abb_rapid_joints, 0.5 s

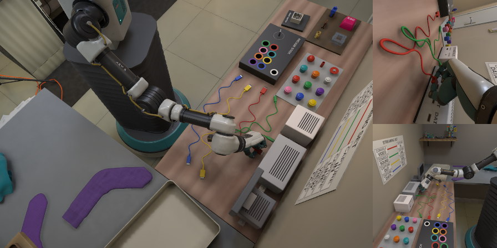R joints 45 20 59 48 -60 -95, 692 -357 36, 57 -24 -78, 40 91 2, 7, tips 17 31 107, 18 62 108, 7 45 63, -10 43 56, -22 42 51. Torso joints 309. Base. Camera 565 -708 1012, -17 39 -91, 97 22 -9
MoveAbsJ [44.6,19.8,58.9,48.4,-60.3,-95.4], vmax, fine, tool0;
g_MoveTo 7.2;
Set_thumb [17.4,31.1,106.7];
Set_index [18.0,61.6,108.4];
Set_middle [6.6,44.9,62.6];
Set_ring [-10.2,43.2,55.6];
Set_little [-22.0,42.1,50.6];
Set_torso [308.7];
Set_base [0.0,0.0,0.0];

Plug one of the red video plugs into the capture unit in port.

MoveAbsJ [46.9,19.6,54.6,49.3,-58.6,-98.8], vmax, fine, tool0;
g_MoveTo 0.0;
Set_thumb [17.8,39.1,102.8];
Set_index [19.7,52.5,103.4];
Set_middle [6.6,45.0,62.5];
Set_ring [-10.7,43.7,55.2];
Set_little [-21.6,41.9,50.8];
Set_base [0.3,0.0,0.0];
